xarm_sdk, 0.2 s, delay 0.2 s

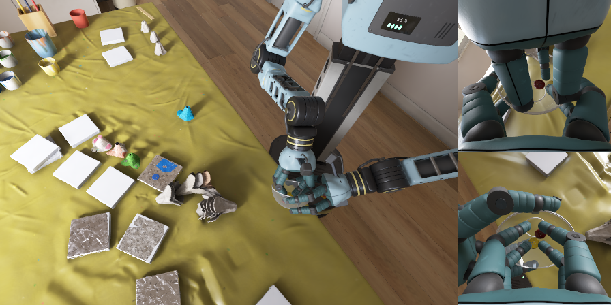R 480 -175 855, 57 14 -81, 21 -98 -2, 10, tips 19 -13 131, 19 13 131, -19 14 131, -19 -13 131. L 485 -170 855, 31 -85 -42, -77 4 -64, 93, tips 18 55 132, 19 -54 132, -19 -34 132, -19 34 132. Camera 754 -287 1426, -52 -11 -84, -26 96 3
right.set_servo_cartesian([480.3, -174.9, 854.5, -178.2, -35.8, 11.3])
right.set_gripper_position(73)
right.move_thumb(18.6, -12.6, 131.1)
right.move_index(18.6, 13.2, 130.9)
right.move_middle(-18.6, 13.5, 131.1)
right.move_ring(-18.6, -13.1, 130.6)
left.set_servo_cartesian([484.6, -170.2, 855.5, -123.3, -39.9, -137.1])
left.set_gripper_position(706)
left.move_thumb(18.1, 54.8, 131.8)
left.move_index(18.6, -54.2, 131.9)
left.move_middle(-18.6, -34.0, 131.9)
left.move_ring(-18.6, 34.4, 132.0)

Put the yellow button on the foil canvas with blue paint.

right.set_servo_cartesian([480.4, -174.8, 854.0, -178.4, -35.7, 11.2])
right.set_gripper_position(12)
right.move_thumb(18.6, -7.7, 131.2)
right.move_index(18.6, 9.1, 130.8)
right.move_middle(-18.6, 8.6, 131.1)
right.move_ring(-18.6, -8.3, 131.3)
left.set_servo_cartesian([484.9, -171.0, 856.7, -123.3, -39.9, -137.0])
left.set_gripper_position(590)
left.move_thumb(18.3, 45.0, 133.3)
left.move_index(19.6, -38.7, 133.7)
left.move_middle(-17.6, -19.5, 128.9)
left.move_ring(-17.6, 19.5, 128.9)
